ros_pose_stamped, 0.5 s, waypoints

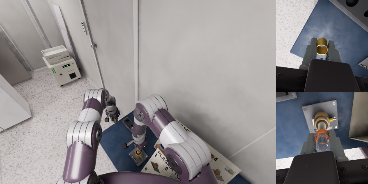R 345 29 138, 0 -1 -100, -69 -72 1, 30. L 545 236 127, 1 0 -100, -35 -94 -1, 23. Base. Camera 26 8 957, 71 6 -70, 8 -100 0
right_pose: {position: {x: 0.3450, y: 0.0290, z: 0.1377}, orientation: {x: 0.927, y: -0.375, z: 0.000, w: 0.003}}
right_gripper: {position: 0.0304}
left_pose: {position: {x: 0.5452, y: 0.2358, z: 0.1275}, orientation: {x: -0.984, y: 0.179, z: -0.005, w: 0.002}}
left_gripper: {position: 0.0232}
base: {forward: 0.0000, left: 0.0000, turn_left: 0.000}

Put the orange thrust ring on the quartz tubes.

right_pose: {position: {x: 0.3449, y: 0.0292, z: 0.1281}, orientation: {x: 0.926, y: -0.379, z: 0.001, w: 0.001}}
right_gripper: {position: 0.0204}
left_pose: {position: {x: 0.5459, y: 0.2364, z: 0.1270}, orientation: {x: -0.984, y: 0.178, z: -0.005, w: -0.001}}
left_gripper: {position: 0.0001}
base: {forward: 0.0001, left: 0.0001, turn_left: 0.000}
